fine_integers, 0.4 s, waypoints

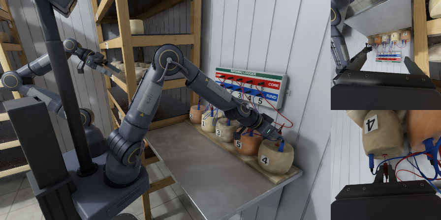R 516 -592 1045, 63 -54 -57, 66 75 1, 12. L 230 103 1292, 52 -63 -58, 77 64 0, 110. Base. Camera -213 -681 1404, 67 65 -36, 68 -73 -5
51582,-59241,104494,7799,20563,-3936,1183,22952,10309,129232,9427,20190,-4937,11000,0,0,0

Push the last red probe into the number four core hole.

51560,-59091,101166,7813,20579,-3903,0,22886,10391,129239,9427,20199,-4945,11000,-5,2,-1
